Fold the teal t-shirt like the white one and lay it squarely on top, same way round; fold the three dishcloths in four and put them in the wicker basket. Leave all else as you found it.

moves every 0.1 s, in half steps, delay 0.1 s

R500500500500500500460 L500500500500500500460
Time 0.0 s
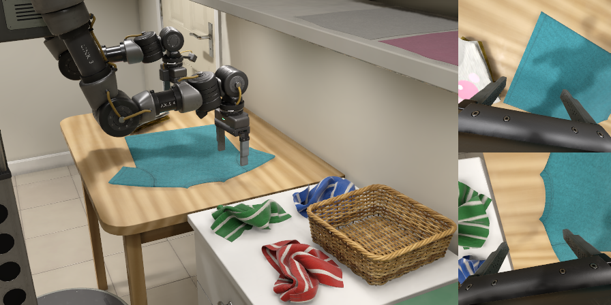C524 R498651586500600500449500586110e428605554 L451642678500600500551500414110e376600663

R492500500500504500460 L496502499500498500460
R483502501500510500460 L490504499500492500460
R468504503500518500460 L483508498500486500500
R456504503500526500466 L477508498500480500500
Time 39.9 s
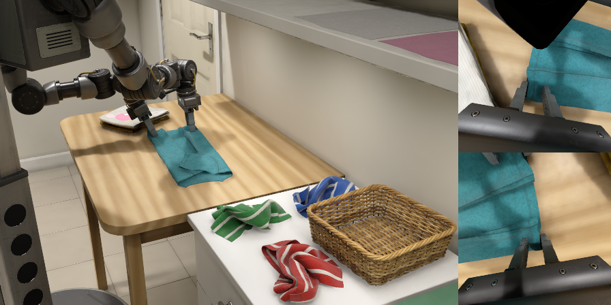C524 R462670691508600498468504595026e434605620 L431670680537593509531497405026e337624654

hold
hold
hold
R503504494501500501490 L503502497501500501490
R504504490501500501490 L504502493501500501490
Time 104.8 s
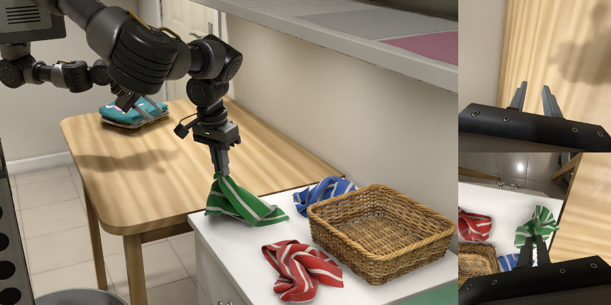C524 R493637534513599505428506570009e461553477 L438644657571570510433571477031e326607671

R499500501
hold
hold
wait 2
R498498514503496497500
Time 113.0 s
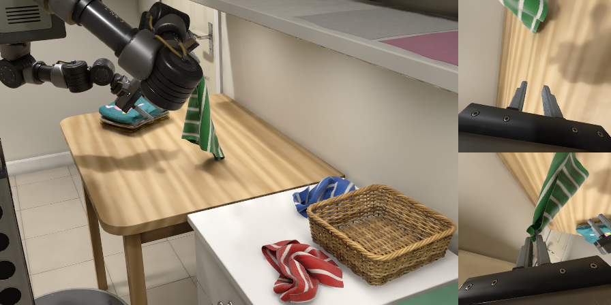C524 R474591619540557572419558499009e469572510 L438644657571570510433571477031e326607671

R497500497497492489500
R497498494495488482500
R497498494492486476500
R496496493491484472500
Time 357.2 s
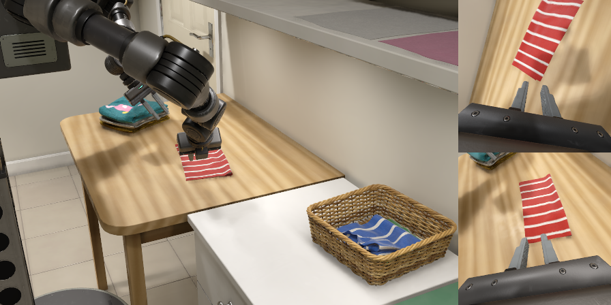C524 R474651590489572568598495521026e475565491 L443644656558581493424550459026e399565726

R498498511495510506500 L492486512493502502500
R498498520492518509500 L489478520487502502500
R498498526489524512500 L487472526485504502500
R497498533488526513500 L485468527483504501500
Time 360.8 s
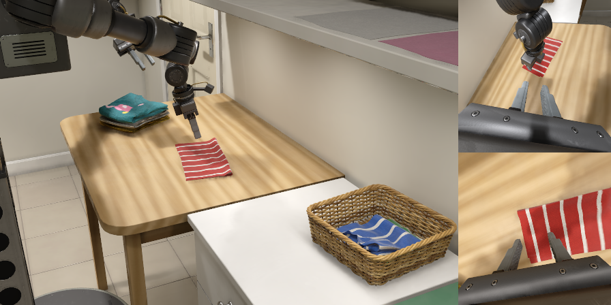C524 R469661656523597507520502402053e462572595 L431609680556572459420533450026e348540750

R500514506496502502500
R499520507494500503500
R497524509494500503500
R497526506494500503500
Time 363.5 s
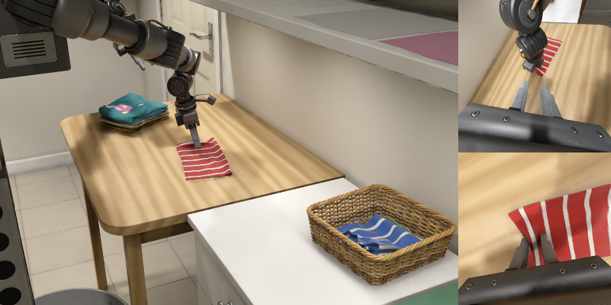C524 R469671655520598500519496402025e454576600 L431609680556572459420533450026e348540750

hold
R501502496500500500490
R501502493
hold
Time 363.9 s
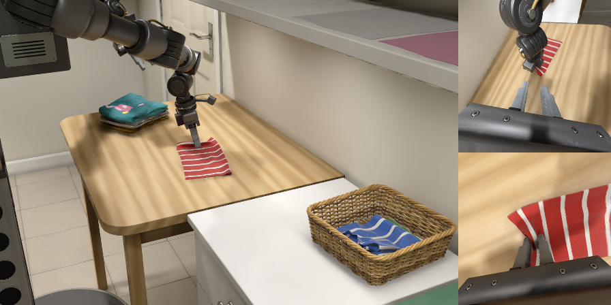C524 R470671655521598500519496402016e455576600 L431609680556572459420533450026e348540750

hold
R500502497
hold
hold
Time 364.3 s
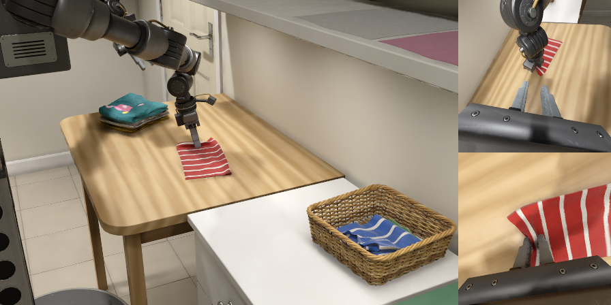C524 R470671654521598500519496402016e455576599 L431609680556572459420533450026e348540750

R501504493500500500492
R502504489500500500492
R502504489500500500494
R503504494500500500494
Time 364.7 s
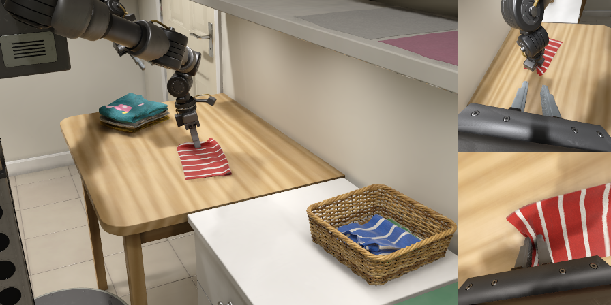C524 R470671653521598500519496402012e456576598 L431609680556572459420533450026e348540750

R500504497500500500494
R499506499499500501495
R500504500499500501495
R500504500
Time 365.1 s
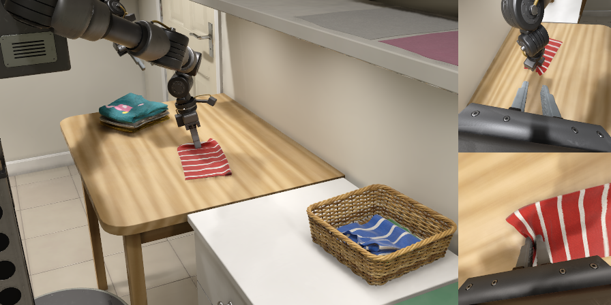C524 R470671653520598500519496402009e457577598 L431609680556572459420533450026e348540750

hold
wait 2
R500494497503500500500
R500484494504500501500
R503472491507498501500
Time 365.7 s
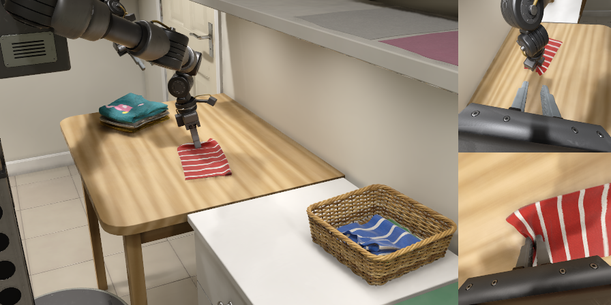C524 R470670652520598500519496402008e457577597 L431609680556572459420533450026e348540750

R504462487510498501500
R505456480511498502500
R505456477513500504500
R505458472514500505500
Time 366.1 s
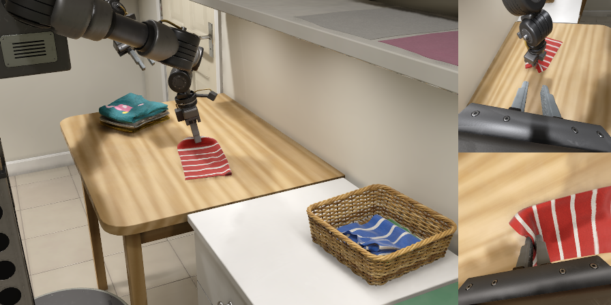C524 R470663650519598507520503402008e466575589 L431609680556572459420533450026e348540750

R506462467516498504500
R507464463516498504500
R509470461516498504500
R510474460516498504500
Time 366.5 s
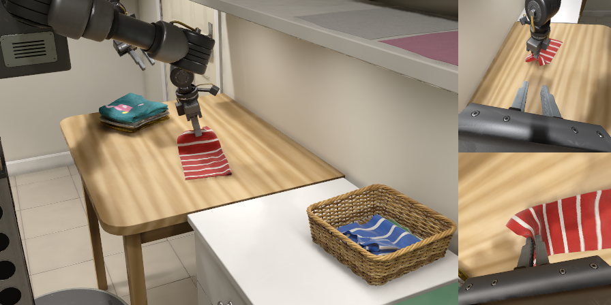C524 R472656644517597517520513403003e475573575 L431609680556572459420533450026e348540750

R507480457519498504500e531498414
R508484456521498503500
R508486453521498503500
R508490453520498505500
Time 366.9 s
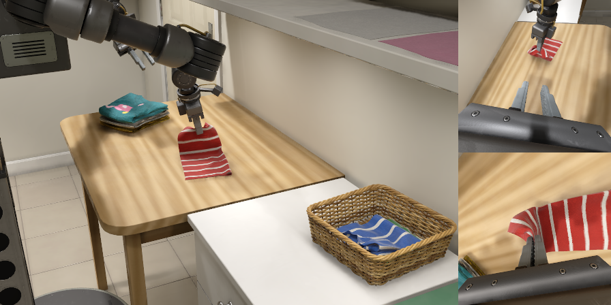C524 R473651636515594529521526406003e482573558 L431609680556572459420533450026e348540750

R508496453520498505500
R508502453521498503500
R508506453521498503500
R508512453521498503500
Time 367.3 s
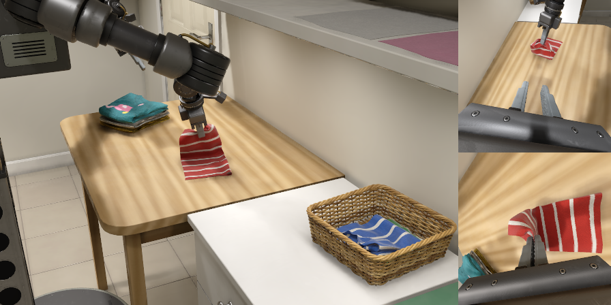C524 R475650626512590542522539411003e483576537 L431609680556572459420533450026e348540750

R510516454521498503500
R508520456521498503500
R508522459521498503500
R507524463519498504500
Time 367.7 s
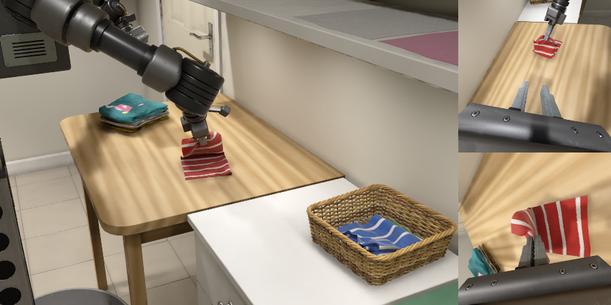C524 R477653617509583555522552417003e479580518 L431609680556572459420533450026e348540750

R506524467517498502500
R505522474514498502500
R502518483511498502500
R503510491
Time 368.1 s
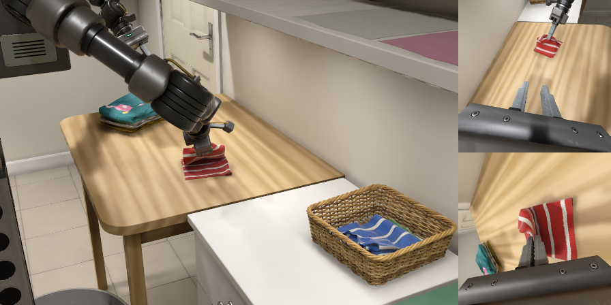C524 R478657610507576564522562424003e473583506 L431609680556572459420533450026e348540750

R501504496503500500500
R500500500
hold
hold
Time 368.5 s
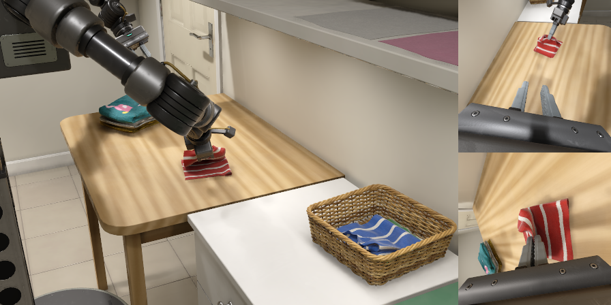C524 R478659609506574567522564426003e472584504 L431609680556572459420533450026e348540750

R500504497
R500506494
R500510492503500500500
R500514489
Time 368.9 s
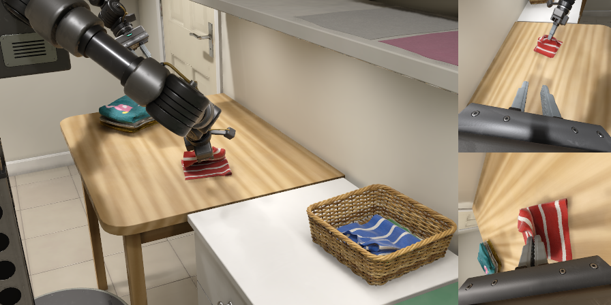C524 R478659609506574567522564426003e472584504 L431609680556572459420533450026e348540750

R501518487503500500500
R502518489503500500500
R501520490503500500500
R498518493
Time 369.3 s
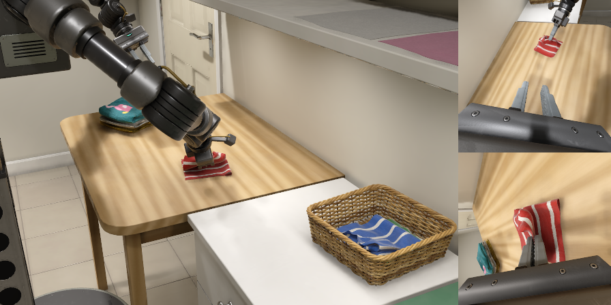C524 R479663606506573568522566428003e470585502 L431609680556572459420533450026e348540750

R500514494501500501500
R500510497
R500506497
hold
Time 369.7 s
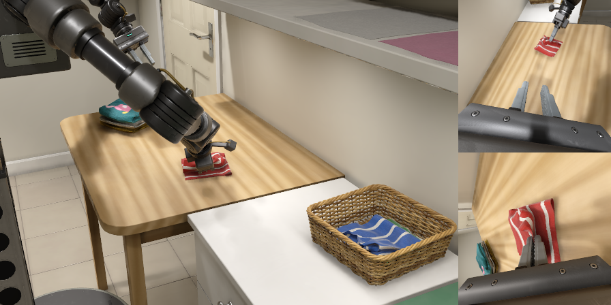C524 R479666606506572569521566428003e469587502 L431609680556572459420533450026e348540750

hold
R500500500
hold
R500498500500500500528
hold
R500496500
R500494500
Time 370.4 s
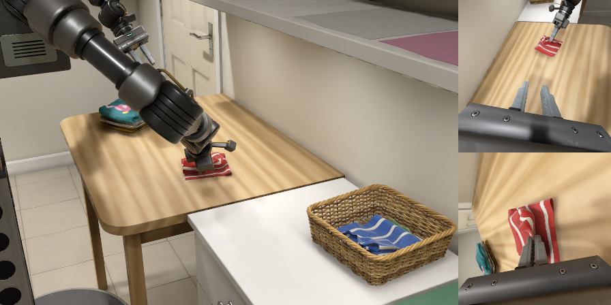C524 R479666605506572569521566428010e468587501 L431609680556572459420533450026e348540750

R500494500
R500494500
R500496497
R501496493
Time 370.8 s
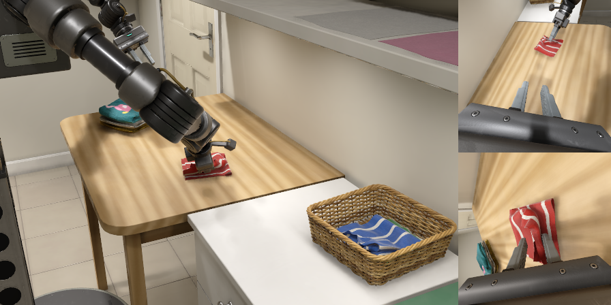C524 R479665605506572569521566428031e469586501 L431609680556572459420533450026e348540750

R502498486
R505498477
R505498472
R506496470
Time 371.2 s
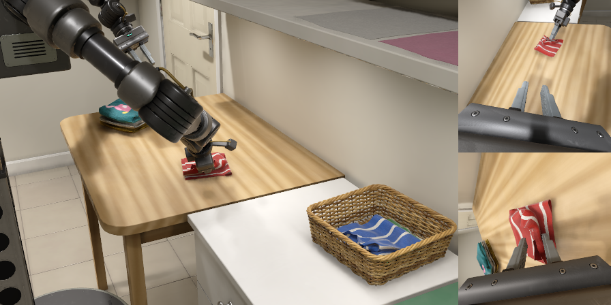C524 R479664603506572569521566428031e468585499 L431609680556572459420533450026e348540750

R506492470
R507490469499500499500
R505488472497500500500
R503484476496500499500
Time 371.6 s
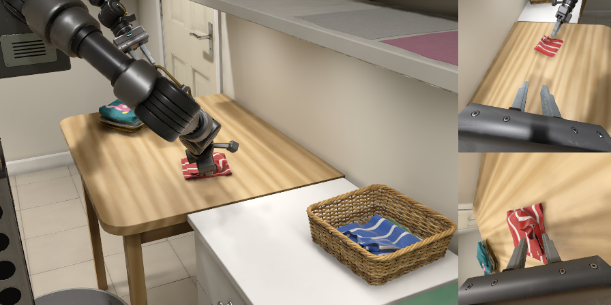C524 R480663597506573568522566428031e467582494 L431609680556572459420533450026e348540750

R502480483494500500500
R502478489493500499500
R503478494493500499500e513478498
R501480496e511480500
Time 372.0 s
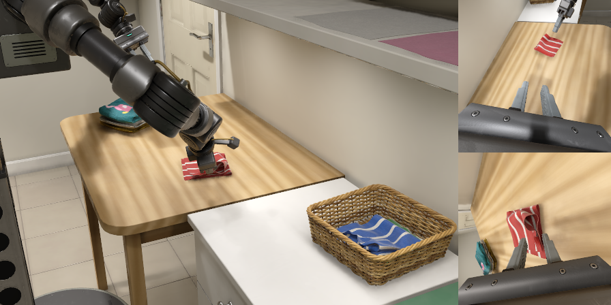C524 R481659593507575566522563426031e468579491 L431609680556572459420533450026e348540750

R500486497497500500500
hold
R500498500
hold
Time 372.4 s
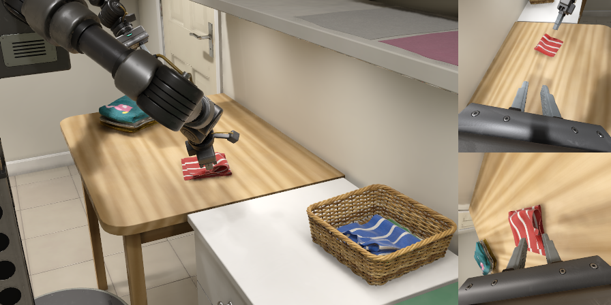C524 R481656592507577564522561424031e470576491 L431609680556572459420533450026e348540750

hold
hold
R496494510494502497515
R495486520489504498500
R491482533481506496500
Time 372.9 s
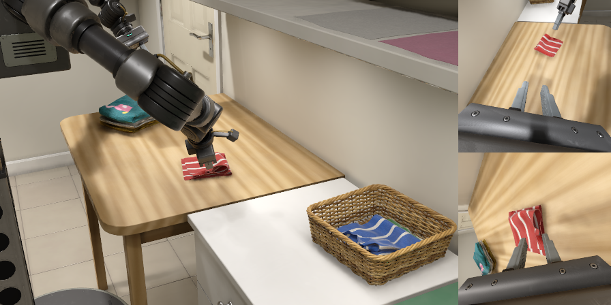C524 R481656593508578562522560423031e470576492 L431609680556572459420533450026e348540750

R490480543477506495500
R489484550473508494500
R489490553470508491500
R489496556467506491500
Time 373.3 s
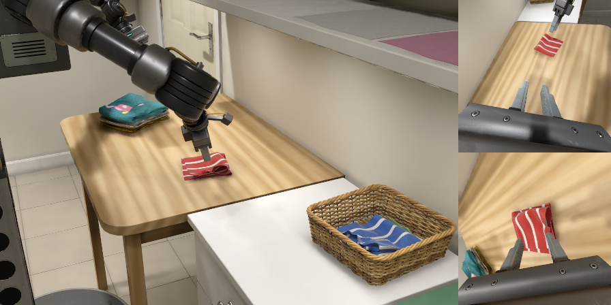C524 R479652602513586549519546413046e477576504 L431609680556572459420533450026e348540750

R491500557467504491500
R492504555469504493500
R492506553467504491500
R492510547467506491500e503474658
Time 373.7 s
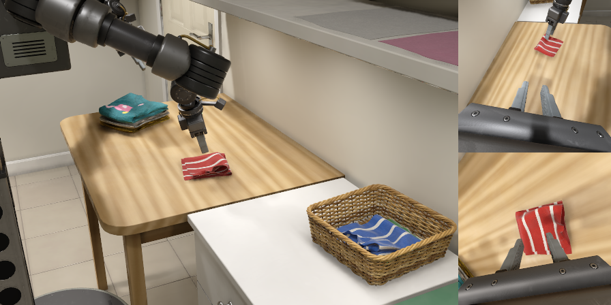C524 R477653613520594529519525405046e483575532 L431609680556572459420533450026e348540750

R493514543467506491500e494464653
R494524536469504493500e484466638
R494530530471504493500e472480621
R495532520479504494500e471490593
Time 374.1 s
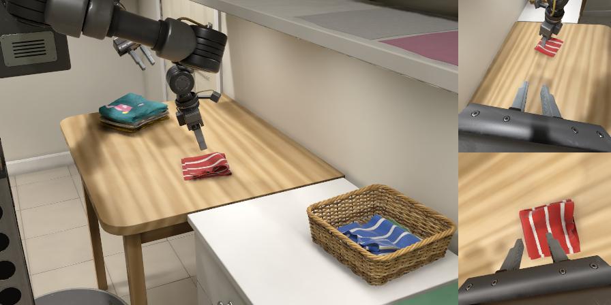C524 R476656621525596508517503401046e482569561 L431609680556572459420533450026e348540750

R498526514484502496500e474496566
R499516507491502497500e484496537
Re492500514
R500500500500500500500
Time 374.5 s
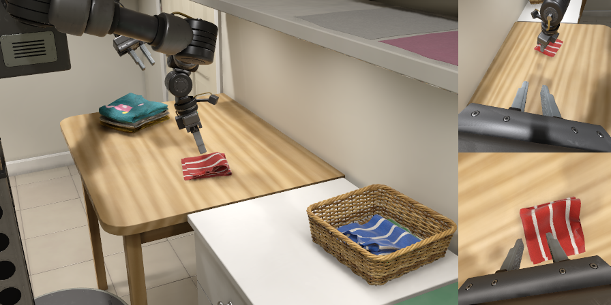C524 R475661624528596498515493401046e478568575 L431609680556572459420533450026e348540750

hold
hold
R499504501
R500510503499500499500e498494511
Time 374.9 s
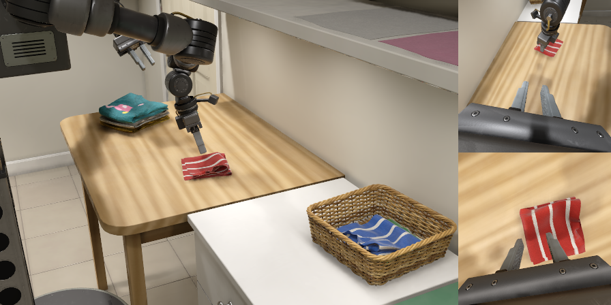C524 R475661624528596498515493401046e477568576 L431609680556572459420533450026e348540750

R500516503e495494517
R500518503497500500500e492498517
R500522503497500500500e491506513
R501524501
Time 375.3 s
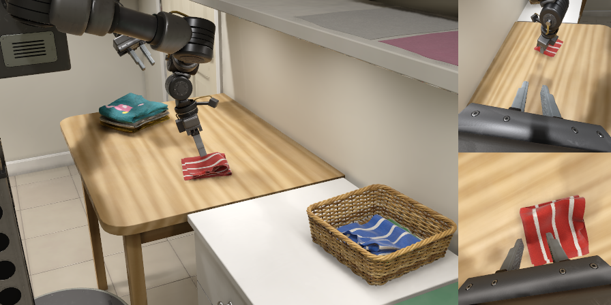C524 R475664625528596496515492401046e476567578 L431609680556572459420533450026e348540750

R501524499
R500522500
R499518499
R500514500
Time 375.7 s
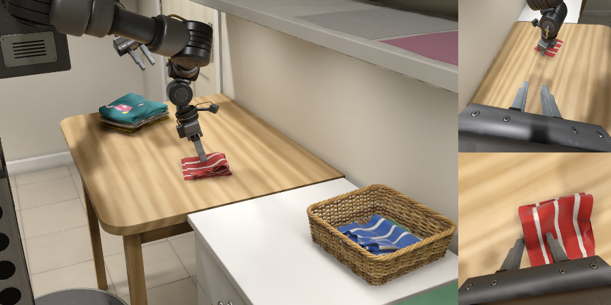C524 R476669625529596496515491402046e475570579 L431609680556572459420533450026e348540750

R500506500499500499500
hold
hold
hold
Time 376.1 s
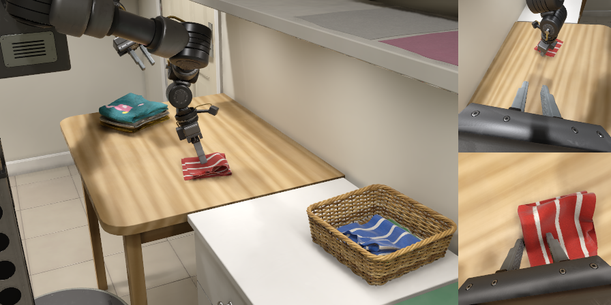C524 R476670625529596495515491402046e474571580 L431609680556572459420533450026e348540750

R500502494499500501489
R501502490
R501502490
R501502493500500500500
hold
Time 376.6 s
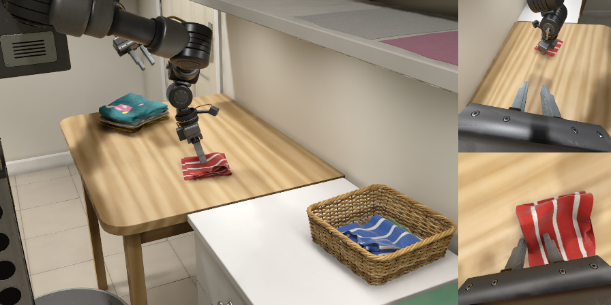C524 R476670624529596495515490402035e474571579 L431609680556572459420533450026e348540750

hold
hold
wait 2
R501500493500500500490
R502500489
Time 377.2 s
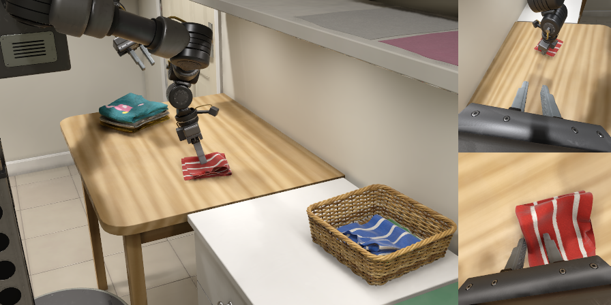C524 R476670623529596495515491402035e474571579 L431609680556572459420533450026e348540750

hold
R500500497500500500497
R500500500
hold
